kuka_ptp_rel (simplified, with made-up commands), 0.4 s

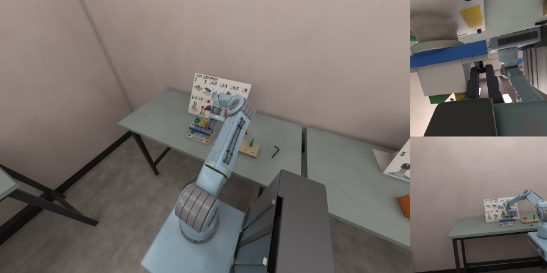R joints -85 -70 -134 66 -65 138 -13, 237 -468 96, 1 85 -53, -100 0 -1, 12. Torso joints 557. Camera -24 113 684, 31 -61 -73, -89 -45 0

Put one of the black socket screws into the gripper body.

PTP_REL {A1 -0.01, A2 -0.83, A3 -0.04, A4 -0.09, A5 0.11, A6 -0.96, A7 0.53}
GRIP(0.0)
